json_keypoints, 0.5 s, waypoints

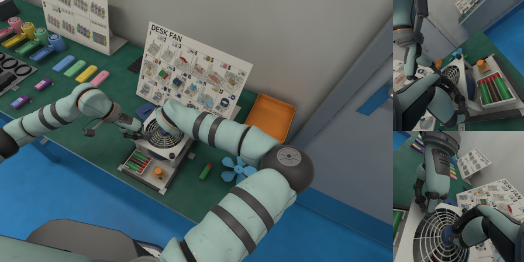R 521 -114 114, 0 0 -100, 85 53 0, 11, tips 13 28 105, 18 50 105, 3 51 105. L 476 -27 86, 0 0 -100, -18 98 0, 5, tips 15 -26 90, 16 -51 91, 5 -37 56. Base. Camera 127 -276 738, 54 7 -84, 19 -98 4
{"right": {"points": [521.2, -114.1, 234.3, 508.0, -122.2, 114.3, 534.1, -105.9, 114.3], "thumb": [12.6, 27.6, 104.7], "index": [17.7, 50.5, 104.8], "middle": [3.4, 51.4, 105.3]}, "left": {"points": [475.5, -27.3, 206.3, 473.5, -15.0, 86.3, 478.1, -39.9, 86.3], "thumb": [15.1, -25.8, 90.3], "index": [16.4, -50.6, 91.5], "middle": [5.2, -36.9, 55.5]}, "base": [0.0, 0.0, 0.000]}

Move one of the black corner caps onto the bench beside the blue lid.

{"right": {"points": [521.3, -115.5, 227.5, 507.6, -123.9, 107.5, 535.1, -106.7, 107.5], "thumb": [11.7, 26.2, 105.2], "index": [17.8, 51.1, 105.4], "middle": [3.4, 50.9, 105.5]}, "left": {"points": [475.2, -27.8, 219.5, 473.4, -17.9, 99.4, 477.0, -37.6, 99.5], "thumb": [16.3, -41.6, 82.0], "index": [18.0, -35.3, 81.6], "middle": [5.3, -37.9, 52.3]}}
